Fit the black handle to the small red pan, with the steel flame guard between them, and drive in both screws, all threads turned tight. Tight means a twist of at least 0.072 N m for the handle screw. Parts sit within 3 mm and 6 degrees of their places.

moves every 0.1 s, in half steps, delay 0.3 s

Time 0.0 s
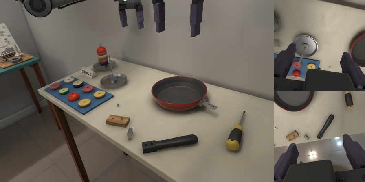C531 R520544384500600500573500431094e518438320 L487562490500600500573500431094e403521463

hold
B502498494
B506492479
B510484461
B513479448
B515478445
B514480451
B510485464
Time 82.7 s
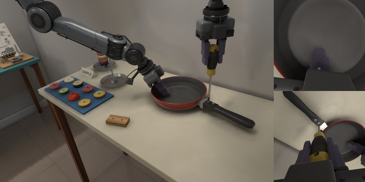C531 R550575402500600500403500475033e535460346 L517622435551586495489500401000e409533450

R500508500
R498508498
R500508500500500500500
hold
hold
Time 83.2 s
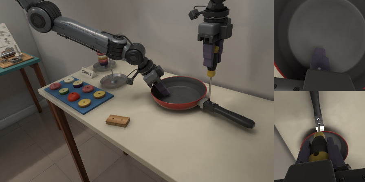C531 R550577402500600500423500436033e535459348 L517622435551586495489500401000e409533450

R498506498
hold
R498506498500504500500
R498506498500528500500
R498506498500558498500
R498506498500584500500
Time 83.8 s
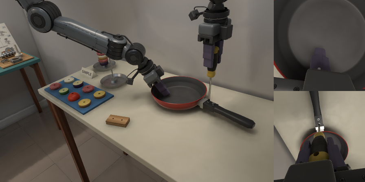C531 R550577402500600500423499436033e535459348 L517622435551586495489500401000e409533450

R498506498500602500500
R498506498502612500500
R498506498502612498500
R498506500500612500500
R500506500500614500500
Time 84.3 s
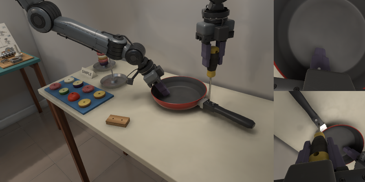C531 R550577402499600499400499500033e534464344 L517622435551586495489500401000e409533450

R498506500502614498500
R498506498502612498500
R500506500502612500500
R500506500502614500500e495520490
R500506500500614500500
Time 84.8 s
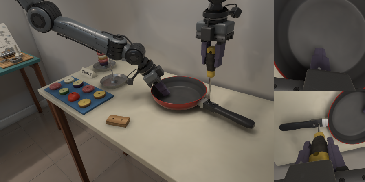C531 R550577402500600500451500587033e533471341 L517622435551586495489500401000e409533450

R500506500500612498500
R500506500500612498500
R500506500502614498500
R500506498502614498500
R500506498502614498500e495514492
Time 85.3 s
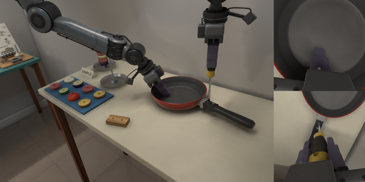C531 R550577402500600500551500586033e531477339 L517622435551586495489500401000e409533450

R500506500500612500500
R500506500500612500500
R500506498500614498500
R500506498502610498500
R500506498502594498500
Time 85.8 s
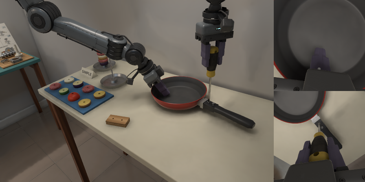C531 R550577402500600500600500497033e530481338 L517622435551586495489500401000e409533450

R500506498500572498500e502494500
R500500498500542500500
R500494498500512500500
R500490498500476498500
R500492500500444500500
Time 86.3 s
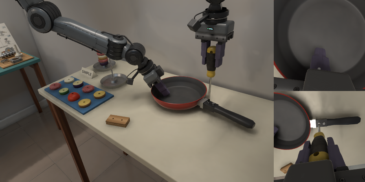C531 R550577402500600499565500424033e529483337 L517622435551586495489500401000e409533450

R498496500500416500500
R498498500500398500500
R500500500500390500500e509476505
R500500500500390500500
R498498500500390500500
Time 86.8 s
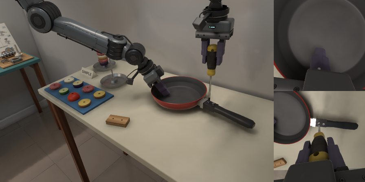C531 R550575402501600500592499462033e530480337 L517622435551586495489500401000e409533450

R498500498500388500500
R500500498500388500500
R498500498500390500500
R498500500500390500500
R500500498500388500500
